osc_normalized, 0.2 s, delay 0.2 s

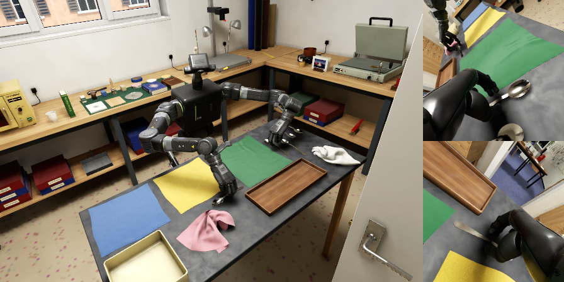R 673 -269 33, 0 0 -100, 100 3 0, 24, tips 15 27 124, 24 67 125, 6 66 125, -10 40 66, -22 40 59. L 548 167 34, 0 0 -100, 2 100 0, 23, tips 15 -28 124, 23 -66 125, 6 -66 125, -10 -40 66, -21 -39 60. Base. Camera 1325 -757 823, -71 46 -54, 58 81 -8

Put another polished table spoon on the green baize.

[0.001, 0.001, -0.019, 0.000, 0.000, 0.000, 0.50, 0.000, 0.000, 0.000, 0.000, 0.000, 0.000, 0.000, 0.000, 0.000, 0.000, 0.000, 0.000, 0.000, 0.000, 0.000, 0.000, 0.001, -0.017, 0.000, 0.000, 0.000, 0.51, 0.000, 0.000, 0.000, 0.000, 0.000, 0.000, 0.000, 0.000, 0.000, 0.000, 0.000, 0.000, 0.000, 0.000, 0.000, 0.000, 0.000, 0.000]
